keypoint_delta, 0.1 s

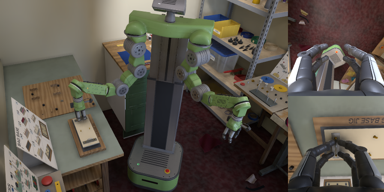R -370 1147 1264, 0 100 0, 43 0 -90, 6, tips 18 -10 147, 18 12 146, -18 12 147, -18 -13 147. L 559 1086 1068, 0 100 0, -72 0 -69, 40, tips 18 28 147, 18 -28 146, -18 -28 146, -18 28 146. Base. Camera 2031, 3 60 80, 100 -4 0

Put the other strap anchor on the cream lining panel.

R501503500502499494497499505t500503498i500496498m500494496r500505497 L500500500497500497504500503i500500500m500500500r500500500 B500500500
